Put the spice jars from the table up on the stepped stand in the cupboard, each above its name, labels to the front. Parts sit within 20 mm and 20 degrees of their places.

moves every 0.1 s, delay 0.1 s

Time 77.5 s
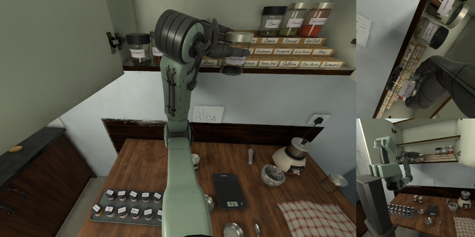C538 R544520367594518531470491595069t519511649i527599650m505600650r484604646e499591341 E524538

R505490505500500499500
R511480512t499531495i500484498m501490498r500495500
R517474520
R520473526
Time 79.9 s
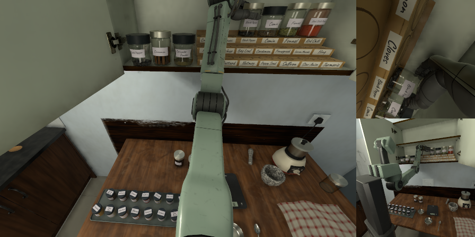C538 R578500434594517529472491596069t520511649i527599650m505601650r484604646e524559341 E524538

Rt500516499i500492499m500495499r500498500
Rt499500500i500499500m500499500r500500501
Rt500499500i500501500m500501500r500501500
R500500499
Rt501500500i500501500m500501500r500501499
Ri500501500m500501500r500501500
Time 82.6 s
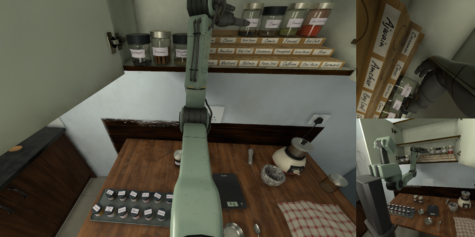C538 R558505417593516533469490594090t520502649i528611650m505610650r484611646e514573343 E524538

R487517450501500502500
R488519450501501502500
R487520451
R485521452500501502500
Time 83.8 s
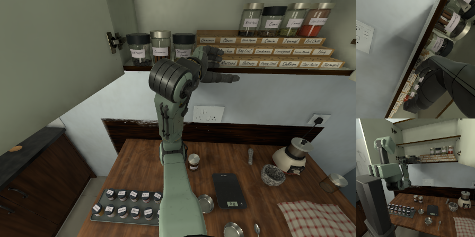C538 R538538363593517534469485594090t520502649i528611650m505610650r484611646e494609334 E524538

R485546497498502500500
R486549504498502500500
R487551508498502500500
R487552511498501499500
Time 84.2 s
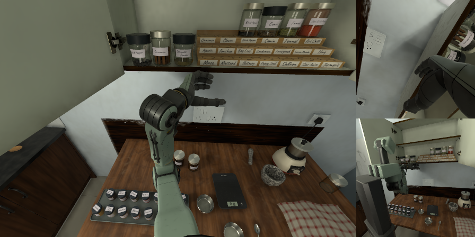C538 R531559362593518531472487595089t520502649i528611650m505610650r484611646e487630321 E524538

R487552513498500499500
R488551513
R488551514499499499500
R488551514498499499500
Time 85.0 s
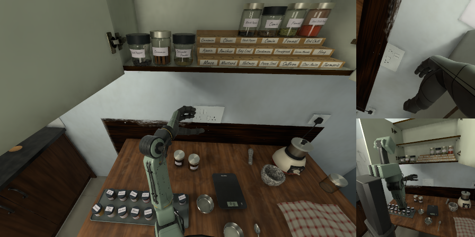C538 R520604374594517531470492595089t520502649i528611650m505610650r484611646e492661283 E524538

R489551514499499499500
R488551514498498499500
R487551515
R488550514499498500500
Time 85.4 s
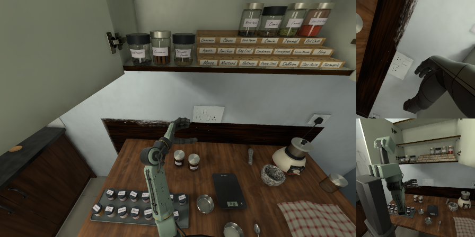C538 R515626380594516532469494595089t520502649i528611650m505610650r484611646e495666270 E524538

R488550514499498499500
R488550514499498499500
R488551515
R488551515498498500500
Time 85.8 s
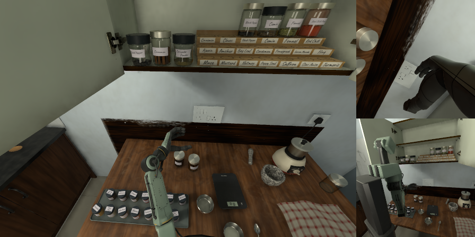C538 R510649387593515533467496594089t520502649i528611650m505610650r484611646e496668265 E524538

R487550514498498499500
R487550514
R488549514499498500500
R489546513498498500500
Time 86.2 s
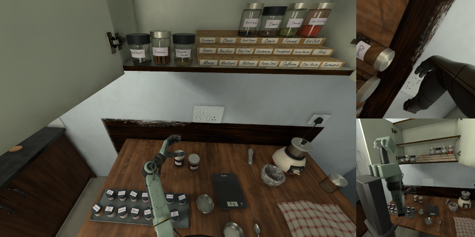C538 R504671393593514534466498594089t520502649i528611650m505610650r484611646e495668266 E524538

R490540511
R492534509499499500500
R495523506
R498510502
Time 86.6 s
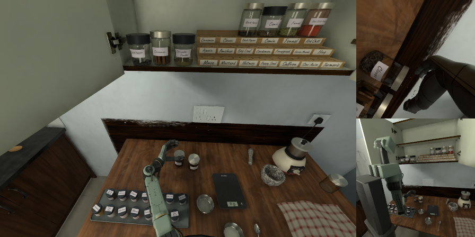C538 R500688398593514535465500594089t520502649i528611650m505610650r484611646e493666270 E524538

hold
R500499500
hold
R500503500t500497500i500503500m500504500r500504500
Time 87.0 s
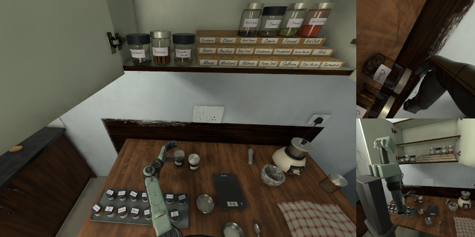C538 R500689398592514535464500593089t520502649i528611650m505610650r484611646e492666271 E524538

R501509500t500496500
R501517500500499500500t500497500
R501523500
R500526500
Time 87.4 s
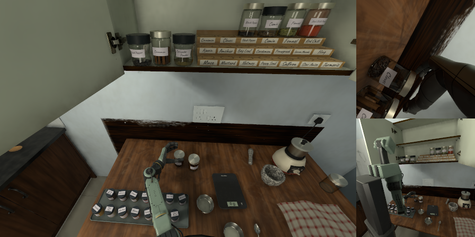C538 R500694398592514536464500593096t519498649i528613650m505614650r484614646e492666272 E524538

R500526501
R500523500
R500517500
R500510500
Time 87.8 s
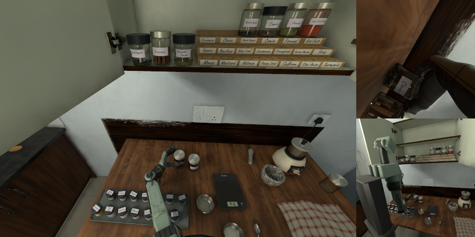C538 R500705398592514536464500593096t519498649i528613650m505614650r484615646e491665274 E524538

R500505500
hold
hold
Rt500502500m500499500
Rt500505500i500496500m500495500r500496500
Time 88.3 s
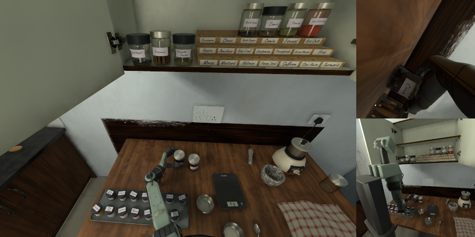C538 R500707398592514536463500593096t519498649i528613650m505614650r484615646e491664275 E524538

Rt500509500i500493500m500492500r500493500
Rt500510500i500490500m500490500r500490500
Rt500511500i500490500m500489500r500489500
Rt500510500i500490500m500490500r500489500
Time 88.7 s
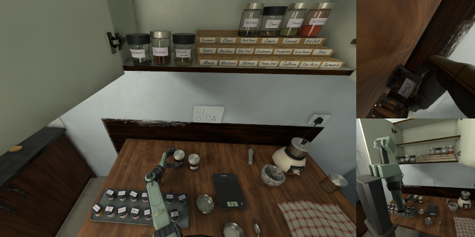C538 R500707398592514536463500593078t520507649i528605650m505605650r484606646e491664275 E524538

Rt500507500i500499500m500501500r500497500
Rt501522499i499493500m500498499r500497499
Rt502538494i499484498m500493498r500497499
Rt503540493i499480498m500490498r500494499
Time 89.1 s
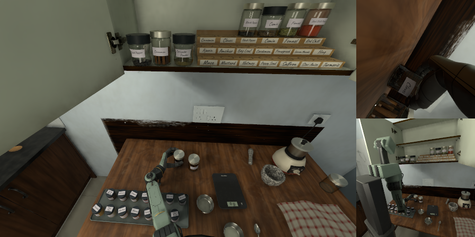C538 R500707398592514536463500593071t519512649i527602650m505602650r484602645e491664275 E524538

Rt503542491i500475497m500485498
Ri500474497m501484498r501493500
hold
Rt502540491i500476497m501486498
Rt501537492i500478497m500487498
R500499499t501533494i500480498m500488498r500495500
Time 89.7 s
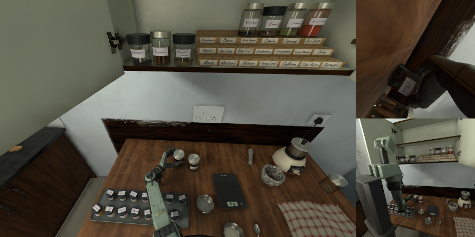C538 R500707398592514536463500593069t520513649i527601650m505601650r484602645e491664275 E524538

R500493499t500531495i500483499m500489499
R500484500t500528496i500485499m500490499r500496500
R500471500t499527496m500491499
R500462498t499526497i500486499
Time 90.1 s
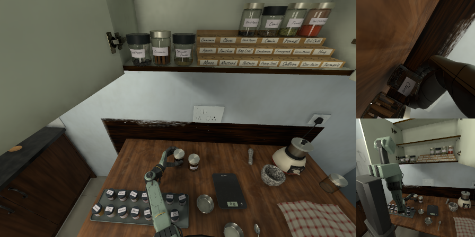C538 R500702398592514536463500593070t521512649i527601650m505601650r484601645e491665274 E524538

R500454495
R500449492t499529496i500484499
R502447491t499533495i500483499m500490499r500496500
R505447489t499535494i500481498m501489498r500495500
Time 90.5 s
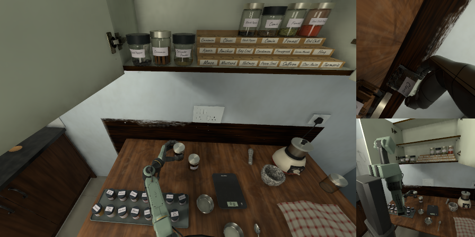C538 R500682395592515537463500593070t521512649i527601650m505601650r484601646e493667268 E524538

R507447488t499536493
R509448487
R509449487501500499500
R510449487t498534494
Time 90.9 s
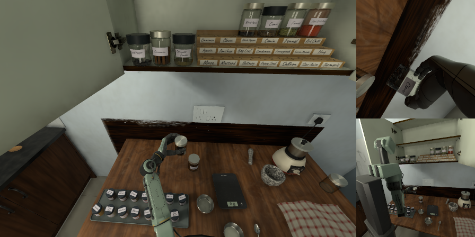C538 R503659390592515537463500593069t521512649i528601650m506600650r484601646e495668265 E524538

R510448487
R510448486t498532495i500483499m500490499
R510449486t498530496i500484499m500491499r500496500
R510449486t498529496i500485499
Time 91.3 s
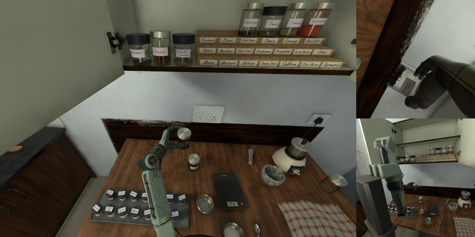C538 R508637384592514537462500593069t520512649i528601650m506601650r484601646e495668266 E524538

R510449486500500500500
R510449486
R510449486t498531495i499484498
R510449486t499533494i499482498m500490498
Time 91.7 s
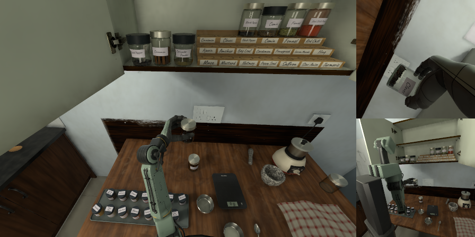C538 R512615378591514538462500592070t520512649i528601650m506601650r484601646e493665273 E524538

R511450486t499534494m500489498
R511450486
R510449486t499533495
R510448486i500483499m500490499
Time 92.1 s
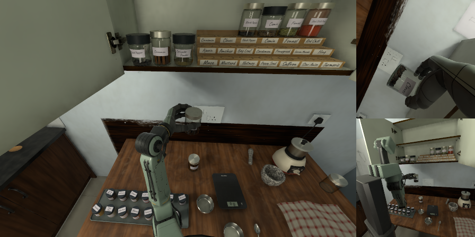C538 R517593372591514538462500592069t520512649i527600650m505600650r484601646e489659287 E524538

R510449486
R510449487t499532495i500484499
R510449487
R511449488
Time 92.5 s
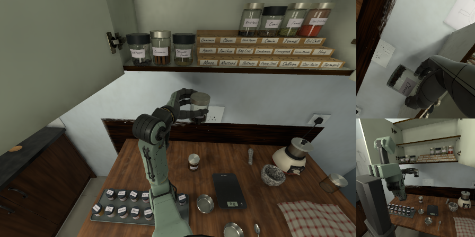C538 R521570366591514538462500592070t520512649i527601650m505601650r484601646e484645306 E524538

R511448490
R511447493501501499500
R511448497
R511449502
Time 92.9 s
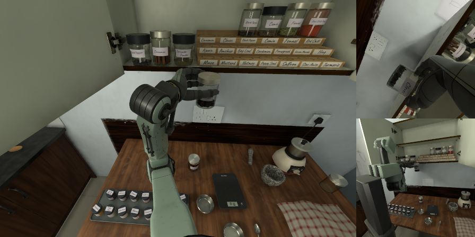C538 R526548362592513537462499593070t520512649i527601650m505601650r484601646e482622325 E524538

R511452506500501500500
R511456509
R510463509501500499500
R508472509
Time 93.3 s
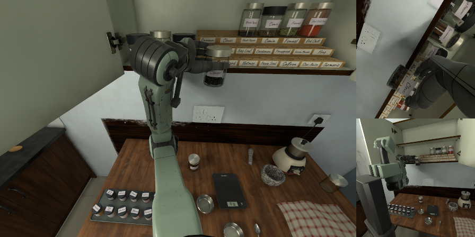C538 R531527365592514536464500593070t520512649i527601650m505601650r484601646e485600336 E524538

R505484505
hold
R499499500t498531495
hold
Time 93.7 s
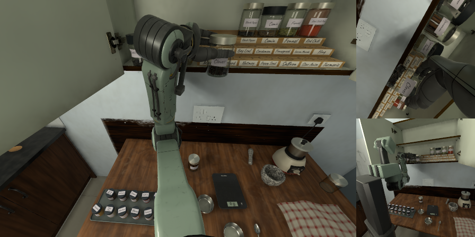C538 R533522367592513536463499593070t520512649i527601650m505601650r484601646e488592339 E524538

hold
hold
R504489505
R508478512500499500500
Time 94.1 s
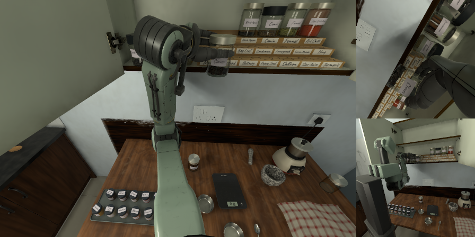C538 R533521368592512537463499593070t519512649i527601650m505601650r484601646e488593339 E524538

R512472519500498500500
R514470526500497500500
R516470533500496500500
R516472538501496499500
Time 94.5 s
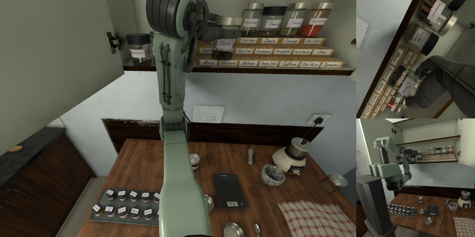C538 R538509378591513539461500592070t519512649i527601650m505601650r484601646e495582342 E524538

R515477542501495498500
R514481545501495498500
R514484547502495498500
R514486547502495497500
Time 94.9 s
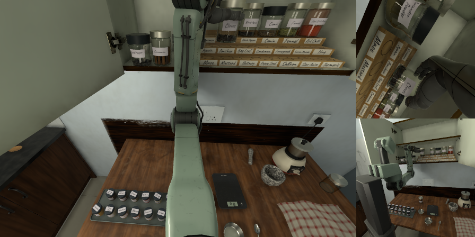C538 R544499397589512544456500590070t519512649i527601650m505601650r484601646e506574343 E524538

R513488545502495498500
R511491542502496499500
R510493538501496499500
R509495536500496500500
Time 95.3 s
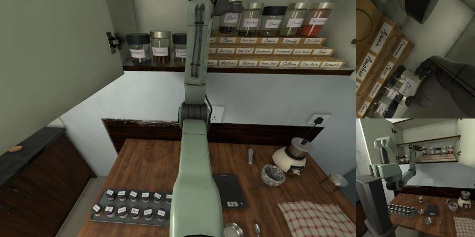C538 R550495416587510549451499587070t519512649i527601650m505601650r484601646e513569343 E524538

R510496533499497501500
R509500529499498501500
R507505523499498501500
R506509517499498502500
